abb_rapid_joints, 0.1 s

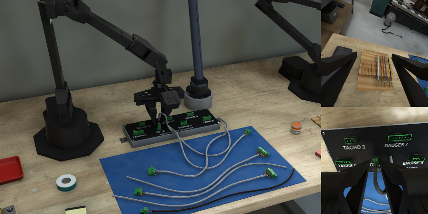R joints 76 -4 130 -3 55 77, 136 -202 52, 3 -2 -100, 0 100 -2, 19. L joints -45 -56 153 55 61 123, 282 487 193, 81 -20 -55, -3 -95 31, 66. Camera 1178 -603 785, -80 31 -52, 36 93 1
T_ROB_R: MoveAbsJ [75.6,-4.2,129.7,-2.6,55.4,77.0], vmax, fine, tool0;
T_ROB_R: g_MoveTo 18.7;
T_ROB_L: MoveAbsJ [-45.5,-56.3,153.3,55.5,60.7,123.2], vmax, fine, tool0;
T_ROB_L: g_MoveTo 66.0;

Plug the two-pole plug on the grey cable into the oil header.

T_ROB_R: MoveAbsJ [75.6,-4.2,129.7,-2.5,55.4,77.0], vmax, fine, tool0;
T_ROB_R: g_MoveTo 24.1;
